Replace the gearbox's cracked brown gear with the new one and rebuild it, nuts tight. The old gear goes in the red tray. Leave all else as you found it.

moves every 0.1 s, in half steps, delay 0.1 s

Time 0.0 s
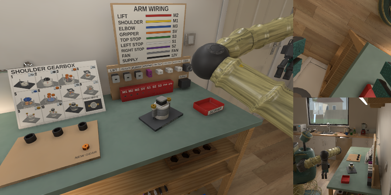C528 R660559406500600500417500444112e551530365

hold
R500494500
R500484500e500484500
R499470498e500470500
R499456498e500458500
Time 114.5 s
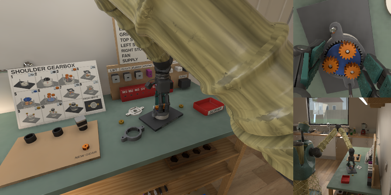C528 R516593401500600500484500599066e473465314

hold
hold
R501498497500500500478
hold
R500500500
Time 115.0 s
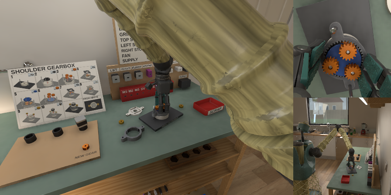C528 R516593401500600500484500599063e473465314

hold
hold
hold
R502480499
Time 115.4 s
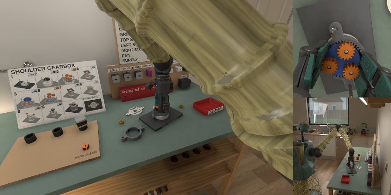C528 R516593401500600500484500599054e473465314

R502458499
R499432498
R493418497
R467428492
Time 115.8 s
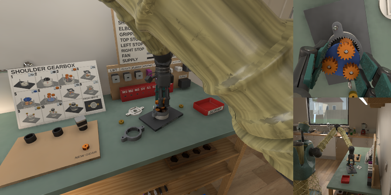C528 R516580400500600500484500599054e474462306

R437448485
R411474477
R399492472
R396498472
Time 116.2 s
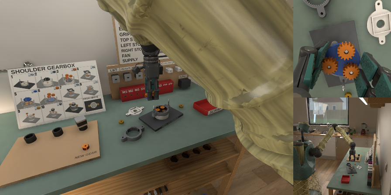C528 R498573396501600500484500599054e469464292

R396498472
R396500472
R395500473
R394498471e478532452
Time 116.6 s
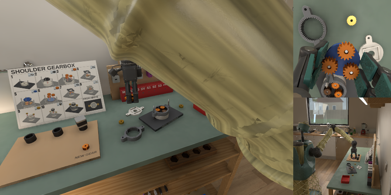C528 R479573391501600500484500599054e466469283

R394498471
R394500471
R397500473
R397498473
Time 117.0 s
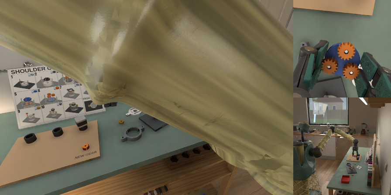C528 R453573384501600500484500599054e460477271

R395498473
R394498471
R395498473
R397498473
